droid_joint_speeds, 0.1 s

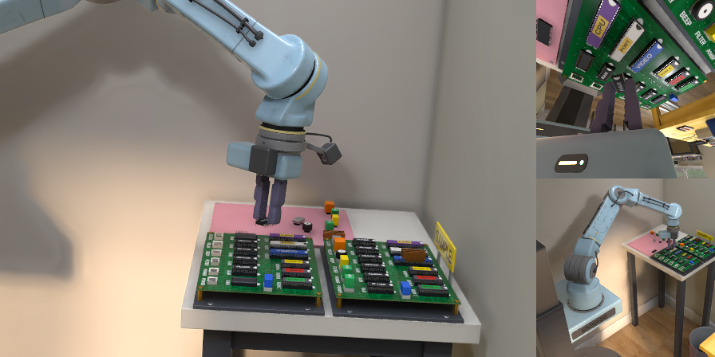R joints -30 63 -52 80 26 76 81, 658 26 71, -6 -6 -100, 76 -65 -1, 14. Torso joints 420. Camera 630 -1143 416, 2 97 -24, 100 0 6

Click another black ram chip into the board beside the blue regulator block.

[0.21, 0.14, -0.32, 0.12, 0.27, 0.31, 1.01, 1.00, 0.000]
